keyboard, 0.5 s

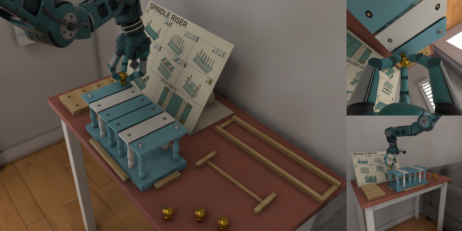R -138 594 946, -30 94 14, -87 -33 37, 22, tips 0 -17 152, 18 10 152, -18 10 152. Base. Camera 763, 1 62 78, 100 -1 0

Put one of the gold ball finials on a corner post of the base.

> a3 s2 e61 x15
